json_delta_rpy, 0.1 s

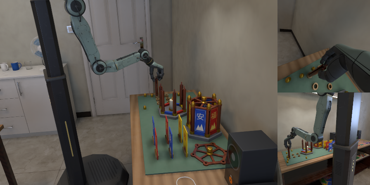R 632 17 171, 0 0 -100, 99 13 0, 27, tips 19 32 148, 31 78 150, 8 79 150, -13 48 80. Base. Camera -174 -1520 774, 36 85 -38, 91 -41 -7

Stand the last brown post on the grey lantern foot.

{"arm": {"position": {"x": 0.1, "y": 0.0, "z": -1.1}, "grip": 0.18, "thumb": {"thumb_x": 0.1, "thumb_y": 1.7, "thumb_z": 0.0}, "index": {"index_x": 0.0, "index_y": -2.6, "index_z": 0.0}, "middle": {"middle_x": 0.0, "middle_y": -2.0, "middle_z": 0.0}}}
